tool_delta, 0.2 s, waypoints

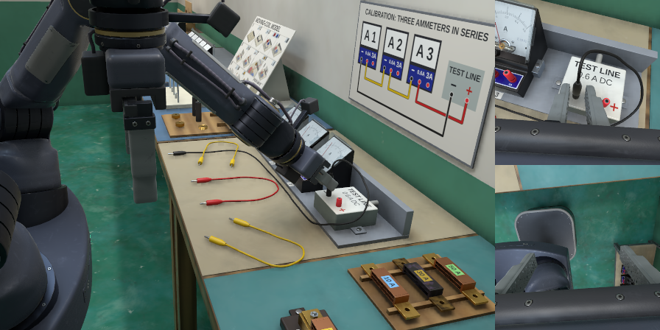R -105 196 440, 0 100 0, 28 0 -96, 110. L 168 397 831, 66 66 37, 48 1 -88, 20. Base. Camera 479, 1 40 91, 100 -3 0

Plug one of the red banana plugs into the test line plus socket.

R500500500500500500500 L500500496500500500505 B500500500
